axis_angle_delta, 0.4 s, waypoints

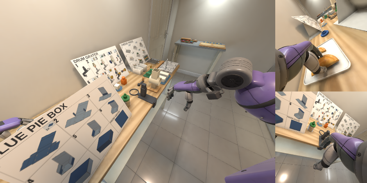R 389 -270 182, -1 0 -100, 91 42 -1, 72, tips 15 3 124, 20 90 126, 4 91 125, -13 92 122. L 494 474 36, 12 -10 -99, -74 66 -16, 33, tips 15 -22 124, 21 -69 125, 4 -70 125, -13 -65 122. Base. Camera 149 -20 507, 73 -18 -66, -24 -97 0

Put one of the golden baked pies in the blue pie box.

right position: 0.0 0.0 0.0; gripper: 7.2; thumb: 0.0 0.0 0.0; index: 0.0 0.0 0.0; middle: 0.0 0.0 0.0; ring: 0.0 0.0 -0.1
left position: -0.5 -0.4 3.3; rotation: 0.78 -0.34 0.53 0.2; gripper: 1.9; thumb: 0.1 -1.4 -0.3; index: 0.0 0.9 -0.2; middle: 0.0 0.3 -0.1; ring: 0.0 0.2 -0.1
base: 0.0 0.0 0.0
